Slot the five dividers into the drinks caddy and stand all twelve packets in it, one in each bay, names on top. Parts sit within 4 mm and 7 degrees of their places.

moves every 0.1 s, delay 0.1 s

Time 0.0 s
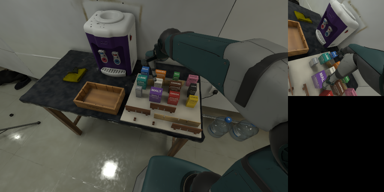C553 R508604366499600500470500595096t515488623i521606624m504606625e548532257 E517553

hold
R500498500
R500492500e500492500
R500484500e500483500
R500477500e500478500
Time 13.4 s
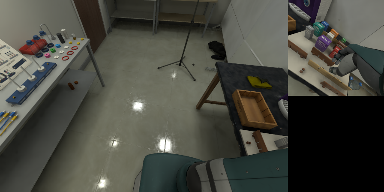C553 R656657265501599510600500490019t515530624i524564625m506563625e573535257 E507553

E345499
E334498
E329498
E331498
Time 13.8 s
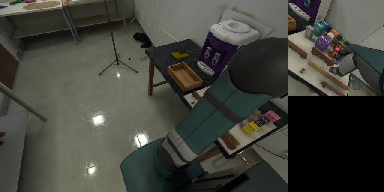C553 R596658358494599508582500558019t515530624i524564625m506563625e538536297 E466552

E339499
E355499
E376499
E403499
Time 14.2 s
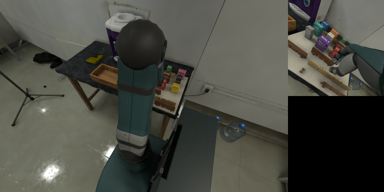C553 R495658389490599503527500596019t515530624i524564625m506563625e488536306 E427552

E434500
hold
hold
hold
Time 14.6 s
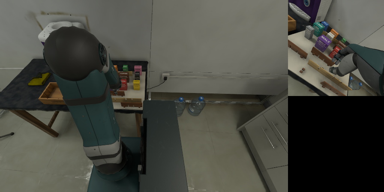C552 R452658381490599500500500600019t515530624i524564625m506563625e468536299 E411552

hold
hold
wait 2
R500505500
R500509500
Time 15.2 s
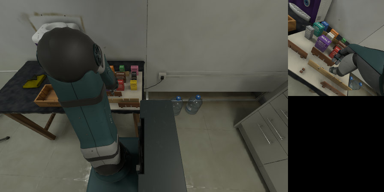C552 R450658380490599500498500600019t515530624i524564625m506563625e467536300 E410552

R500508500
hold
hold
hold
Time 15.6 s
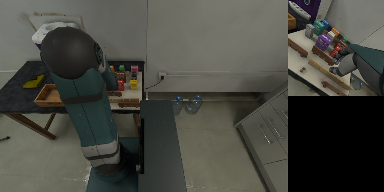C552 R450660380490599500498500600019t515530624i524564625m506563625e467537301 E410552

R500514501
R500527503500501500500
R500532503
R500529501
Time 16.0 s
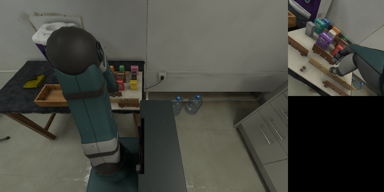C552 R450668381490599500499500600019t515530624i524564625m506563625e466540310 E410552

R501525499
R500521499
R500512500
hold
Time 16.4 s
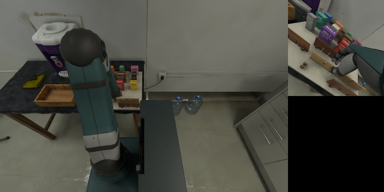C552 R450677381489599500499500600019t515530624i524564625m506563625e465544317 E410552

hold
Rt500506500i500495500m500495500
hold
Ri500495500m500495500
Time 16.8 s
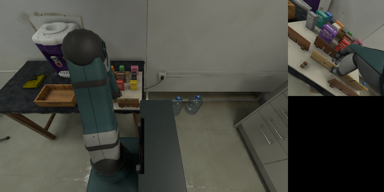C552 R450678381489599500499500600014t515533625i524561625m506561625e464545318 E410552

Rt500505500i500495500m500495500
Rt500505500i500495500m500495500
Rt500505500i500495500m500495500
Ri500494500m500495500
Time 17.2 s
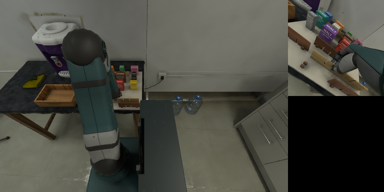C552 R450678381489599500499500600003t515538625i524555626m506555626e464545318 E410552

Rt500506498i499497499m500498499
Rt501512495i498496497m500496497
Rt502517493i498494497m500494496
Ri498493497
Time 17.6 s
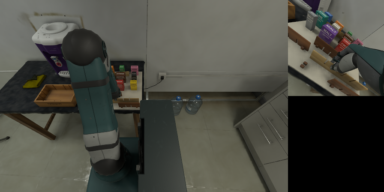C552 R450678381489599500499500600000t515540624i523554625m506554625e464545318 E410552

Ri499492497m499492496
hold
hold
R500498500
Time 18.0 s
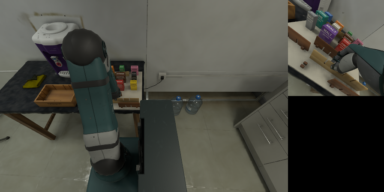C552 R450678381489599500499500600000t515540624i524554625m506554625e464545318 E410552

R500488500
R500475500
R500465500
R500460500500500500500
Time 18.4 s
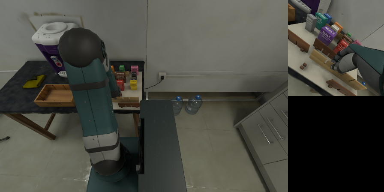C552 R450671381489599500499500600000t515540624i524554625m506554625e466540310 E410552

R500459501
R501461505
R506471519502500499500
R510484532504501498500
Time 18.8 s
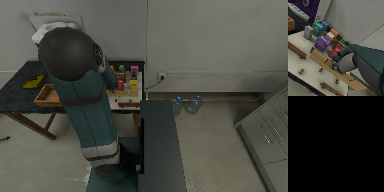C552 R450656382490599500499500600000t515540624i524554625m506554625e467536298 E410552

R511495536504501498500
R509500531503500498500
R506501518502500499500
hold
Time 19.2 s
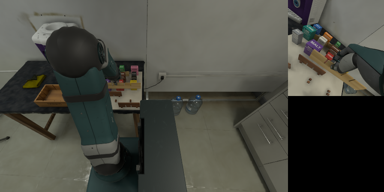C552 R454652395492600505500495600000t515540624i524554625m506554625e468537304 E410552

hold
hold
B502500500
B508500500
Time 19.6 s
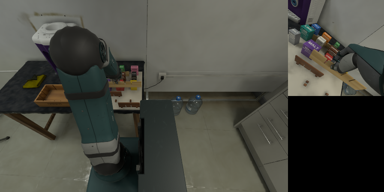C552 R454652397492600506500494600000t515540624i524554625m506554625e468538305 E410552

B516500501
R499500500 B525500501
B533500501
B541500501
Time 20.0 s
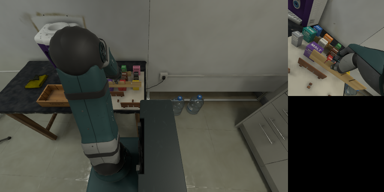C552 R454652397492600506500494600000t515540624i524554625m506554625e468538305 E410552

B548500501
B554500501
B559500501
B564500501
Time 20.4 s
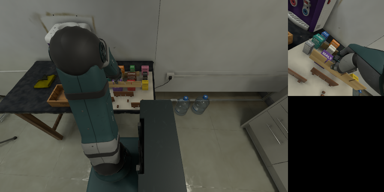C552 R454652397492600506500494600000t515540624i524554625m506554625e468538305 E410552

B568500501
B571500501
B572500501
B572500501
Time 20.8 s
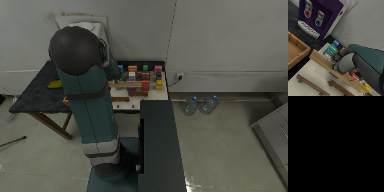C552 R455652397492600506500494600000t515540624i524554625m506554625e464538305 E410552

B571500501
B570500500
B567500500
B564500500
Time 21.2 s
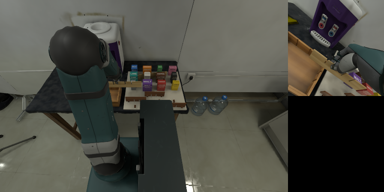C552 R455652397492600506500494600000t515540624i524554625m506554625e465538305 E410552

B559500501
B553500501
B547500500
B540500500
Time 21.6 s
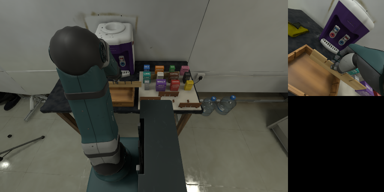C552 R455652397492600506500494600000t515540624i524554625m506554625e466538305 E410552

B532500500
B524500500
B515500500
hold
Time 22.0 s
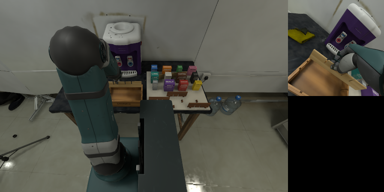C552 R455652397492600506500494600000t515540624i524554625m506554625e468538305 E410552

hold
hold
hold
hold
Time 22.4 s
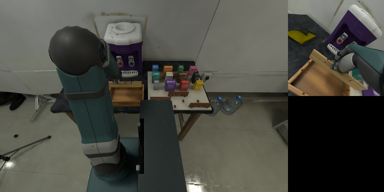C552 R454652397492600506500494600000t515540624i524554625m506554625e468538305 E410552

hold
R504510501t503514495i497492497m499491496
R506520502501500499500
R505524502
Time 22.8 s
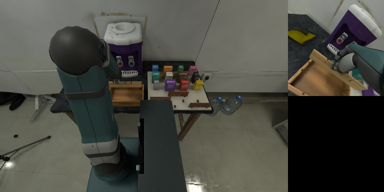C552 R455655397493600506500494600000t516540624i524554625m506554625e468539308 E410552

R503523501
R502514500
R501505500
hold
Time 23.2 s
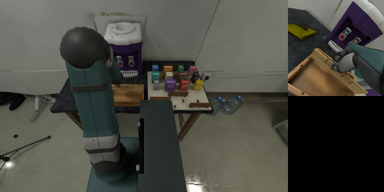C552 R456662398493600507500493600000t516540624i523554625m506553625e468542313 E410552

hold
R499499500501498499500
R498498500501497498500
R497498500501496497500
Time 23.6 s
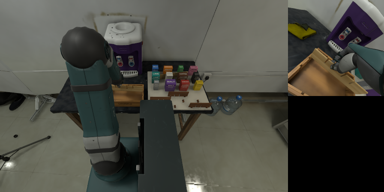C552 R456662398494600507499493600000t516540624i523554625m506553625e468542313 E410552

R497498500501496497500
R498499500500497498500
hold
hold
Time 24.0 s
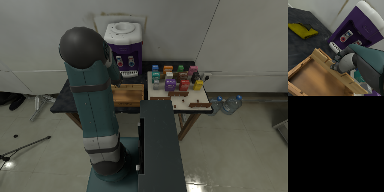C552 R455662398497600508494492599000t516540624i523554625m506553625e467541313 E410552

R500503500
R500506500t501515495m500493496
R500508500
R500508500
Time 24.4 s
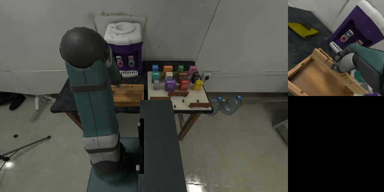C552 R455663398497600508494492599000t515540624i523554625m506553625e467542314 E410552

R499509500
R499511500
R498513499
R499511500
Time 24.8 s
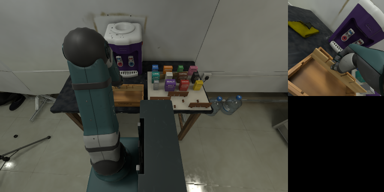C552 R455667398497600508494492599000t515539624i523554625m506553625e467544318 E410552

R500505500
hold
R500500500
hold
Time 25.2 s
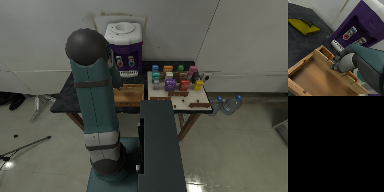C552 R455669398497600508493492599000t515539625i523554625m506553625e467545319 E410552

Rt502513495i499493497m499495498
R500500500t502510497i500495498m499496499
R501501501t502508497i500496498m500497499
Rt502506498i500496499m500498499
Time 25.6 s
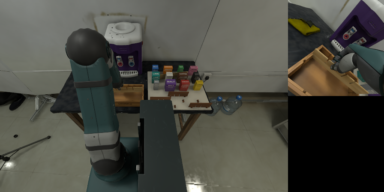C552 R456669398497600508494492599000t515539625i524554625m506553625e467545319 E410552

R501501500t501505498i499497499
R501502500t501504499m500499499
R502502500500500499500i499498499
Rt500504499
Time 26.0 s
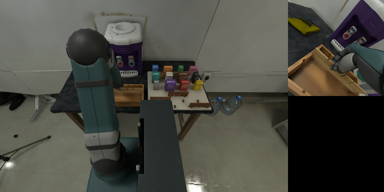C552 R456670398497600508494492599001t515538625i524554625m506554625e467545319 E410552

R500500500500500500500m500499500
hold
Rt500503499i500498500
hold
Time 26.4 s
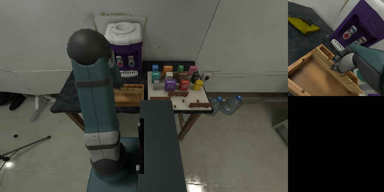C552 R456670398498600508494492599002t515538625i524554625m507554625e467545319 E410552

R500502500
R499505500
R499510500
R499514500i500499499
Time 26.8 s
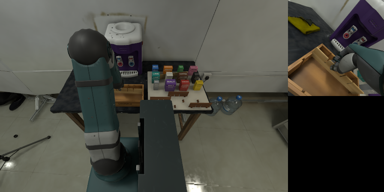C552 R456671398498600508494492599002t515538625i524554626m507554625e467546320 E410552

R500516500
R500516500
R500510500t501503499
hold
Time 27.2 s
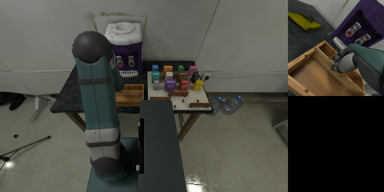C552 R456677398498600508493492599002t515538625i524555625m507554625e467549325 E410552

hold
Rm500499500
Rt500501500i500499500m500499500
Rt500499500i500501500m500501500
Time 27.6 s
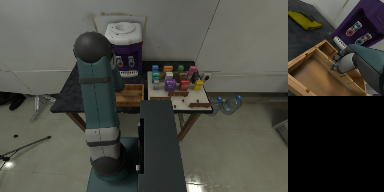C552 R456678398498600508493492599002t515538625i524555626m507554626e467550326 E410552

Rt500497500i500503500m500503500
Rt500495500i500506500m500506500
Rt500492500i500508500m500509500
Rt500495500i500506500m500507500
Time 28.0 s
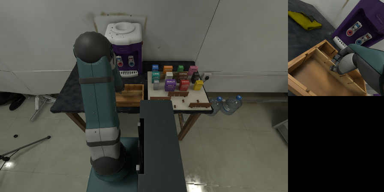C552 R456678398498600508493492599013t515533625i524560626m507560626e467550326 E410552

hold
hold
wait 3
R500498500
R500485500
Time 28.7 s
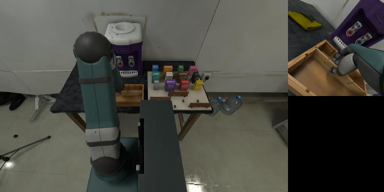C552 R456678398498600508493492599019t515530625i524564625m507564626e467550326 E410552

R500471501
R502460505500499499500
R504459514499498497500
R509472530497496494500
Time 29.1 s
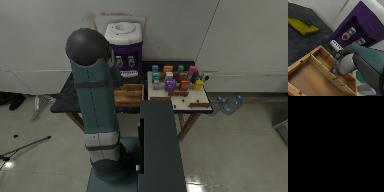C552 R457663401499600508492492599019t515530625i524564625m507564626e468543316 E410552

R514489543496494492500
R515499544496494492500
R512501536497495494500
R508500520499497496500
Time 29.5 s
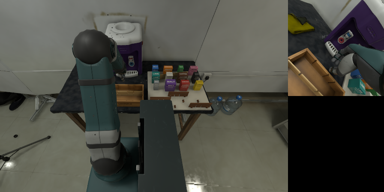C553 R462661416509600502484499599019t515530625i524564625m507564626e469547321 E410552

hold
R500499501500500500500
R500499500500500500500
R500500500
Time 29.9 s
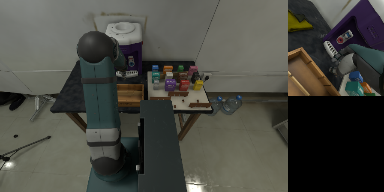C552 R463661420511599502482500598019t515530625i524564625m507564626e469549325 E410552

hold
B494500500
B483500500
B471500500
B460500500
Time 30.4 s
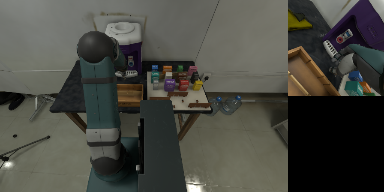C552 R464661420511599502482500598019t515530625i524564625m507564626e470549325 E410552

B451500500
B443500500
B437500500
B434500500
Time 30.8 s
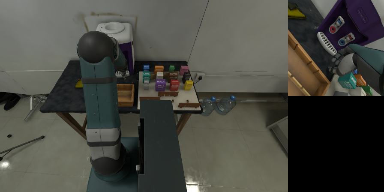C552 R464661420511599502482500598019t515530625i524564625m507564626e473549325 E410552

B434500500
B435500500
B438500500
B445500500
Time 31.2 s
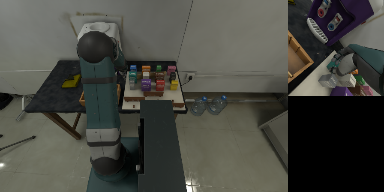C552 R463661419511599502482500598019t515530625i524564625m507564626e472549325 E410552

B453500500
B464500499
B475500499
B487500500
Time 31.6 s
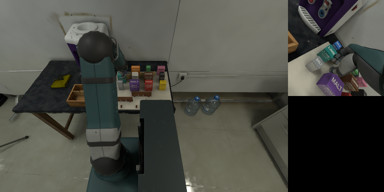C552 R463661419510599502482500598019t515530625i524564625m507564626e470549325 E410552

hold
hold
hold
hold
